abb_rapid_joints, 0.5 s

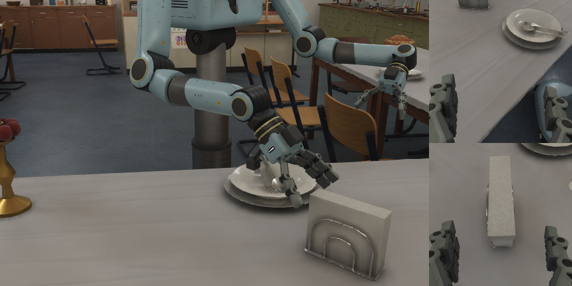R joints 10 21 81 23 -45 -2, 591 -399 122, 73 -2 -68, -3 -100 0, 104. L joints 28 8 63 63 -94 -92, 520 122 162, -1 -82 -57, -100 1 0, 104. Torso joints 564. Camera 923 -1137 518, -59 73 -34, 78 62 0
T_ROB_R: MoveAbsJ [10.3,21.4,81.4,22.6,-44.9,-2.2], vmax, fine, tool0;
T_ROB_R: g_MoveTo 104.0;
T_ROB_L: MoveAbsJ [27.7,7.8,63.3,62.5,-93.6,-91.8], vmax, fine, tool0;
T_ROB_L: g_MoveTo 104.0;
Set_torso [564.2];

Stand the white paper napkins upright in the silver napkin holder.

T_ROB_R: MoveAbsJ [1.8,26.1,94.6,23.0,-48.7,4.6], vmax, fine, tool0;
T_ROB_L: MoveAbsJ [27.7,7.8,63.4,62.4,-93.5,-91.7], vmax, fine, tool0;
